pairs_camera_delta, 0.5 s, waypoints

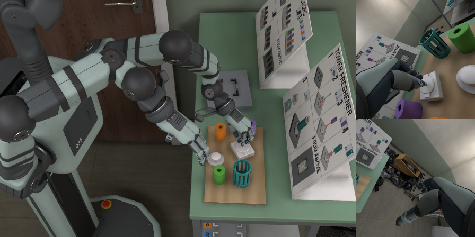R 21 64 1075, 7 63 78, 86 35 -36, 81, tips 13 -10 103, 18 89 104, 3 90 105, -11 90 102. L 206 74 1518, 22 70 68, -73 -35 59, 3, tips 13 -31 105, 18 -45 106, 3 -49 106, -10 -45 102. Base. Camera 2165, -7 -63 -78

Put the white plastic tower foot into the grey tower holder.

R: position x=+0 y=+0 z=+0 | L: position x=-1 y=-14 z=-17 rotation rx=+0.1 ry=+0.4 rz=+0.8 grip=-3 thumb thumb_x=+1 thumb_y=-11 thumb_z=-4 index index_x=-1 index_y=+5 index_z=-2 middle middle_x=+1 middle_y=+9 middle_z=-3 ring ring_x=+0 ring_y=+6 ring_z=+0 | base forward=+0 left=+0 turn_left=+0.0
